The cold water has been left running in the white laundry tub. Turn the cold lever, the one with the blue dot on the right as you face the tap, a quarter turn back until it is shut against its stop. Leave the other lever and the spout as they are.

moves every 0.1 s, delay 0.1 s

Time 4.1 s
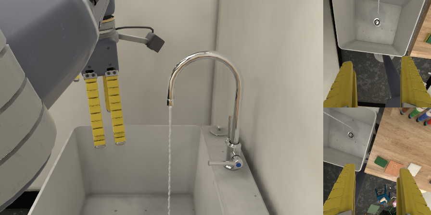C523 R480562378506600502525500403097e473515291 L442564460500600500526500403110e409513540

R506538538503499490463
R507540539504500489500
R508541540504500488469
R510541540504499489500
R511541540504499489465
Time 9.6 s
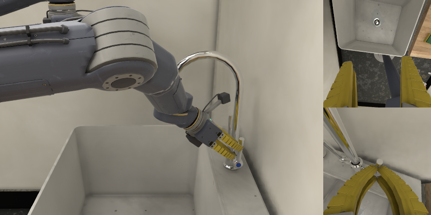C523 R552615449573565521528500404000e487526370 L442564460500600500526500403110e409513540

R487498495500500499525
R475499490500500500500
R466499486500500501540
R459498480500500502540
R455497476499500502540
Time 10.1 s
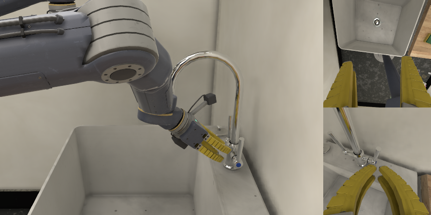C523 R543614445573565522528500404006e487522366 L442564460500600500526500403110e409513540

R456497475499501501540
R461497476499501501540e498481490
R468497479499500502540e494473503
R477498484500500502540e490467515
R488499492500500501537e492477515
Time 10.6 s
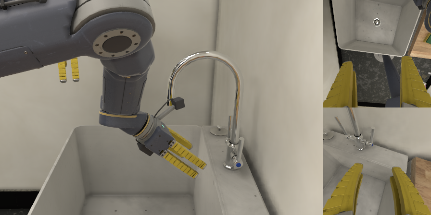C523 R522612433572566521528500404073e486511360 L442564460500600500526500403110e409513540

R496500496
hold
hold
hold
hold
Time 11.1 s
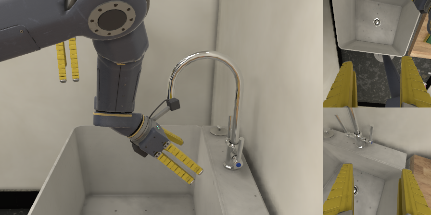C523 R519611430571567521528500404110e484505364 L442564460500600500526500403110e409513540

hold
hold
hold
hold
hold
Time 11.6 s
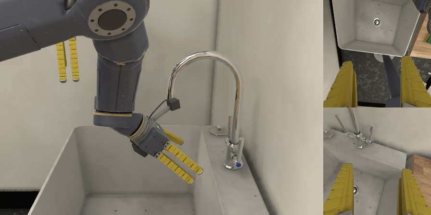C523 R519611430571567521528500404110e484505364 L442564460500600500526500403110e409513540

hold
hold
hold
hold
hold
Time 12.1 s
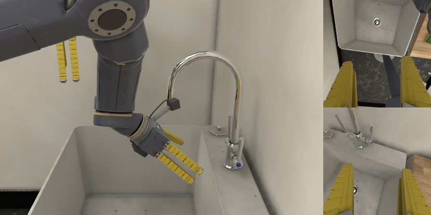C523 R519611430571567521528500404110e484505364 L442564460500600500526500403110e409513540

done
